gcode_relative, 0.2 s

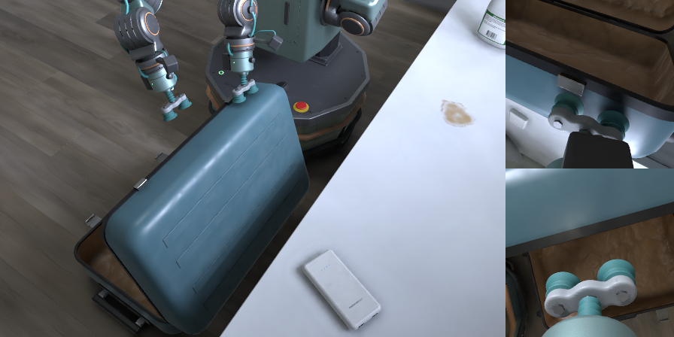R 589 56 507, 5 42 -91, 100 -2 4, 40. L 447 137 488, 32 30 -90, -95 13 -30, 0. Camera 1070 583 1145, -53 -36 -77, -56 83 -1

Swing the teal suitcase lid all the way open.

T1 G91 G1 X-5.5 Y-38.4 Z14.1 A-2.1 B-4.8 C-2.2 S40.0
T2 G91 G1 X1.5 Y39.5 Z6.0 A-6.0 B0.2 C-0.3 S0.0
